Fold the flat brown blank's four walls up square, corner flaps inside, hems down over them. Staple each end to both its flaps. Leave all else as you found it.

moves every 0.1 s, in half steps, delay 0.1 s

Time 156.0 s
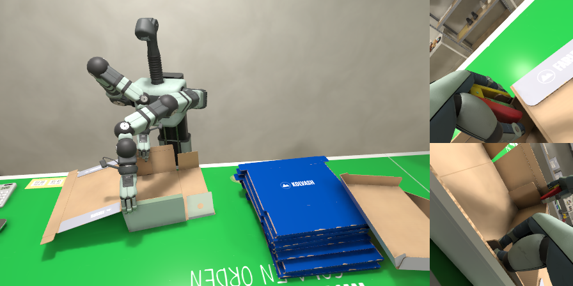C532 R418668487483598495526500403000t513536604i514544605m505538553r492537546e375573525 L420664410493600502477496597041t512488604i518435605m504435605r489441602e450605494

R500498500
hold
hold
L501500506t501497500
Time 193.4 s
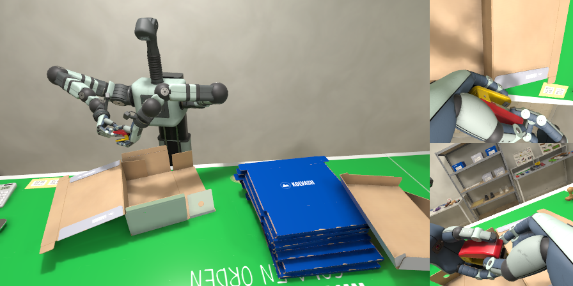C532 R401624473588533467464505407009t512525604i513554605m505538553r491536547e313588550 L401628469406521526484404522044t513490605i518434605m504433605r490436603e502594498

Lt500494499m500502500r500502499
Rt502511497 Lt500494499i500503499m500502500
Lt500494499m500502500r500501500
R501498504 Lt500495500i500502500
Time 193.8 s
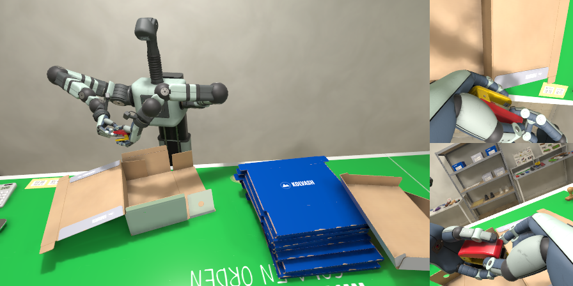C532 R401624473588533467464505407009t512525604i513554605m505538553r491536547e313588550 L401628469406521526484404522040t513488604i518436605m503435605r490437602e502594498

Li500501500
Lt500497500
Lt500499500i500500499m500500499
Lt500500499m500499500r500499500
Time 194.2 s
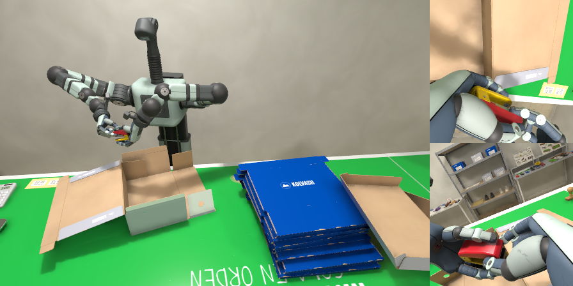C532 R401625473588533467464505407009t513525604i513554605m505538553r491536547e313588550 L401628469406521526484404522040t513488605i518437605m503436605r490437602e502594498

Lt500500499i500499500
Lt501500500i500499500m500499500r500498500
Lt501500500i500499500m500498500
Lt500503500i500496500m500496500r500496500
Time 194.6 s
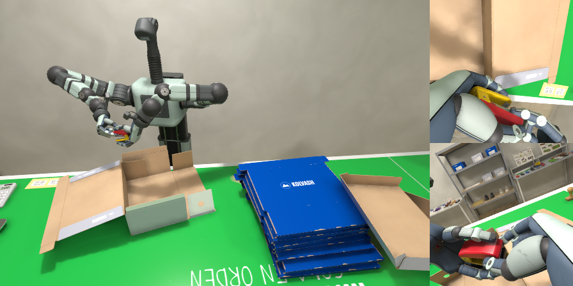C532 R401624473588533467464505407009t513525604i513554605m505538553r491536547e313588550 L401628469406521526484404522044t513491604i518435605m503434605r489436602e502594498

Lt500503500
hold
Lt500500501i500498500r500496500
L501498504t500499500m500499500
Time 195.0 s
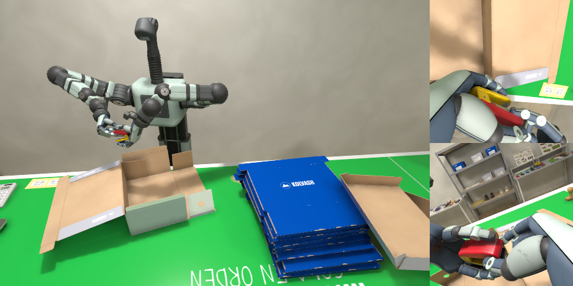C532 R401624473588533467464505407009t513525604i513554605m505538553r491536547e313588550 L401628469406521526484404522050t513493604i518431605m503430605r489432602e502594498

L497500509498500500500i500499501
L496500511t500497500i500503501m500503500r500504500
L497500509t500495500i500505500m500505500r500505500
Lt500495500i500505500r500505500
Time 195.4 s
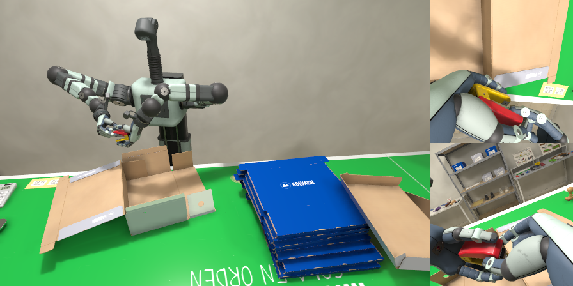C532 R401624473588533467464505407009t513525604i513554605m505538553r491536547e313588550 L400628470406521526484404523049t513492604i518431605m503430605r489430602e502594498

Lt500495500i500505500m500505500r500504500
Lt500498500i500501500m500501500r500505500
Lt500495500i500502500
hold
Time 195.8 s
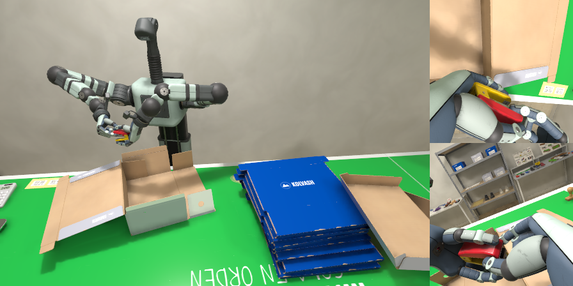C532 R401624473588533467464505407009t513525604i513554605m505538553r491536547e313588550 L400628471406521526485404523041t513489605i518435605m503435605r489436602e502594498

Lt500493500i500503500m500502500r500502500
Lt500494499i500504499r500502500
Lt500494499m500503499r500502500
Lt500494499r500502500
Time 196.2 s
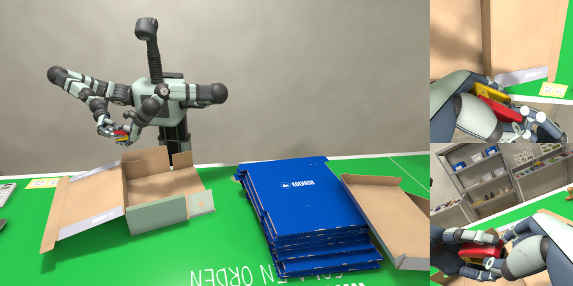C532 R401625473588533467464505407009t513525604i513554605m505538553r491536547e313588550 L400628471406521526485404523039t513487605i518437605m503435605r489440602e502594498

Lm500502500
hold
Rt501506499i501493499 Lt501490499i500504500m500502500
Rt500501500i500499500
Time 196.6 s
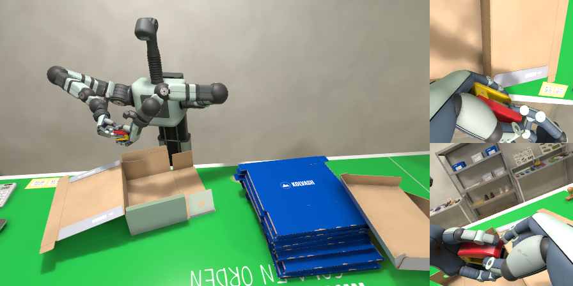C532 R401625473588533467464505407009t513525604i513554605m505538553r491536547e313588550 L400628471406521526485404523037t513487604i518437605m503436605r490441602e502594498

Rt500499500i500501500 Lt501489499i499505500m500503500
Lt501489498i499505499m500503499r500502500
Rt500499500 Lt501491499
Ri500500499 Lt501494499i500502500m500501500
